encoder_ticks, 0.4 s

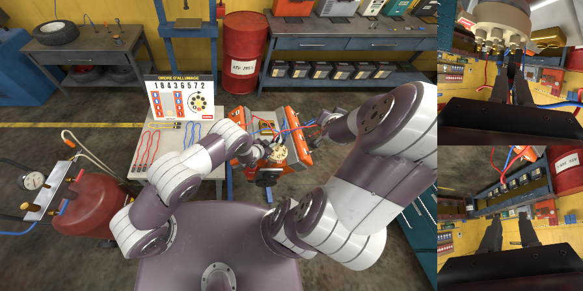R joints 31 -6 29 122 2 -25 -1, 446 -428 1273, 73 -46 -51, 53 85 0, 32. L joints -47 53 28 81 -3 -47 1, 468 -267 1049, 58 -69 -42, 77 64 0, 14. Torso joints 880. Base. Head 0 57. Camera 12 -3 1743, 54 0 -84, 0 -100 0
2404,1981,2383,3437,2068,1765,2035,32,1509,2651,2368,2964,2012,1515,2059,14,880,0,0,2048,2049,2699

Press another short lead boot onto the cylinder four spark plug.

2403,1982,2383,3436,2068,1764,2035,32,1510,2657,2368,2959,2012,1514,2058,0,880,0,0,2048,2048,2699
